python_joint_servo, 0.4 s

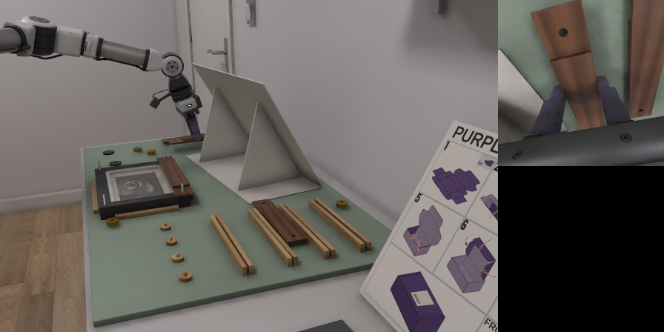R joints -42 92 109 72 84 59 -9, 903 66 52, 24 -9 -97, 35 94 0, 39. Torso joints 685. Base. Camera 61 -1201 456, 60 73 -32, 76 -65 -4
arm.servo_j([-0.741, 1.611, 1.895, 1.262, 1.473, 1.021, -0.157])
arm.gripper.move(0.039)
torso.move(0.685)
base.move(0.000, 0.000, 0.000)

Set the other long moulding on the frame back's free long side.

arm.servo_j([-0.970, 1.722, 1.868, 1.584, 1.465, 1.037, -0.126])
arm.gripper.move(0.000)
